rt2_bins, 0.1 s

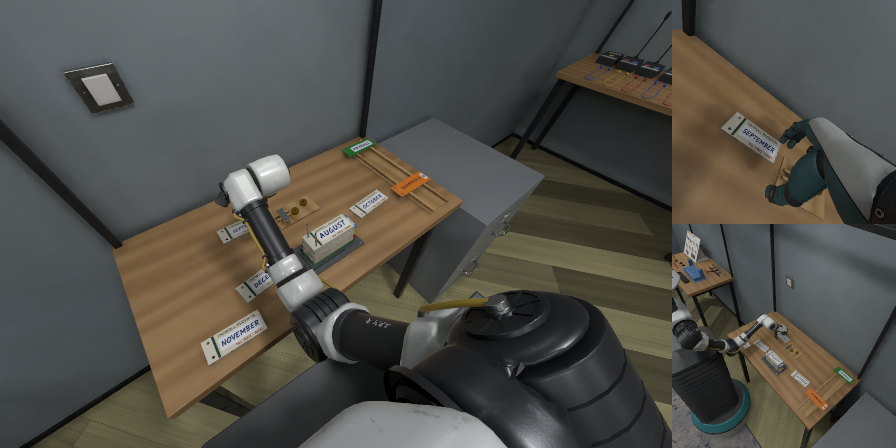R 613 -151 98, 0 0 -100, 100 6 0, 65, tips 15 7 124, 24 86 126, 6 87 125, -10 40 66, -22 39 60. Base. Head -34 49. Camera 80 -31 661, 52 -38 -77, -56 -83 3

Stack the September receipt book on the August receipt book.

0 138 137 118 128 128 128 83 128 128 128 128 128 128 128 128 128 128 128 128 128 128 128 128 128 128 128 128
